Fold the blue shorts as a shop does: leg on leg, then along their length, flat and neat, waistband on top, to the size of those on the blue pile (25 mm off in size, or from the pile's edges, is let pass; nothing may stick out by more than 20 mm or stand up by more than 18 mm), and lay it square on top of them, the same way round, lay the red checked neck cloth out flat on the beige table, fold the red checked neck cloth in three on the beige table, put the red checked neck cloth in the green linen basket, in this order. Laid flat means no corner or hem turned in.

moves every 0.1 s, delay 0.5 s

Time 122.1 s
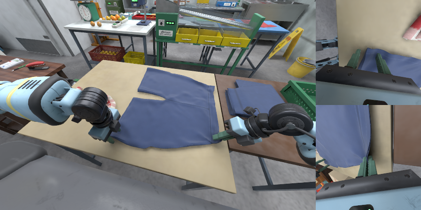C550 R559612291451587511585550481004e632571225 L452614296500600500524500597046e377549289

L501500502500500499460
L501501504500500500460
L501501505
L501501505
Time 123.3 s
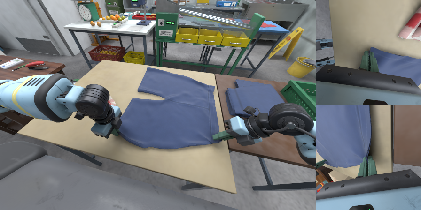C550 R559612292451587511585550481004e632571225 L453614299500600500524500597003e378549290

hold
R500494501498505503500 L501492504501500500500
R501489501495510507500 L501482507503500499500
R501486502494512509500 L502476509504500499500
R501486503494512509500 L502477510504499499500
R501486504494511509500 L503477512504500499500
R502487505494511508500 L503478513504500499500
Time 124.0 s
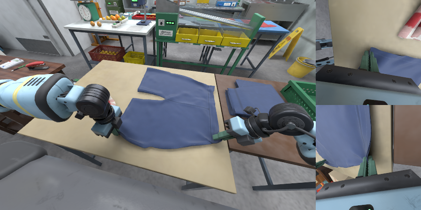C550 R559611292450586511583551478004e632571224 L453613300500600501524499597003e378548290

R502487507494510508500 L503478515504500499500
R502486508493509508500 L503477516504500499500
R502486509493509508500 L504477518504500500500
R502486511493509508500 L505478519504500500500e506488505
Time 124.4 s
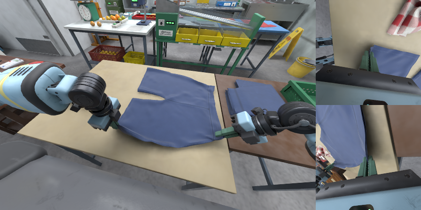C550 R559605293441580513570558460004e634569222 L454603304502600507523493597003e377544290

R503487512493509508500 L505479520504500499500e507488504
R503487512493509507500 L505479520503500499500
R503487513493509507500 L505480521503500499500
R503489513493508508500 L505481521504500499500
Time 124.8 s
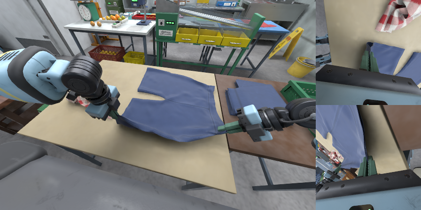C550 R560599296434574515557561445004e634569222 L456593311503599512523487596003e379541291

R503489512493508507500 L505481521
R502490512492508506500 L505482521503500500500
R502490512492507506500 L505484522
R503491512493507506500 L505484522502500499500
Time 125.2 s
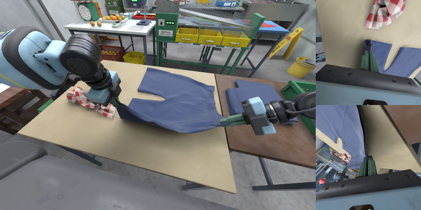C550 R561594301429568517541560432004e633569224 L458584320504598517523483596003e381537292

R503491512493506506500 L506484522502500499500
R503491512492506506500 L506484523e511491506
R503491512492507506500 L506485524502500500500e512490506
R503492512492507506500 L505486524
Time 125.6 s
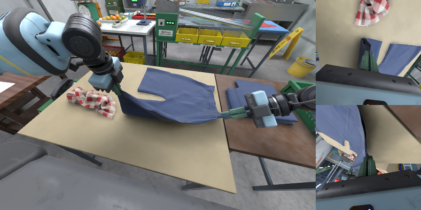C550 R563589307424562518527555421004e632569227 L460577329505598521523479595003e385534295

R502493512492506506500 L505487524502500500500
R503493512493506505500 L506488524502500499500
R502496508496504503500 L504492516
L501497505501499500500
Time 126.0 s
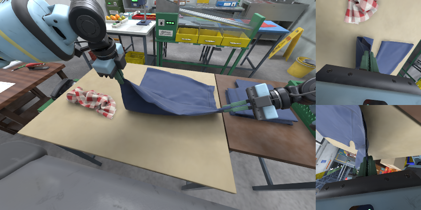C550 R564585312420557519514548413004e631569230 L463570339506597523523477595003e390531298

hold
hold
hold
hold
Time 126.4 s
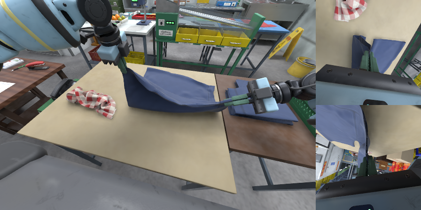C550 R565583316418553520504540408004e629569233 L465565348506597524523475594003e395529300

hold
hold
hold
hold
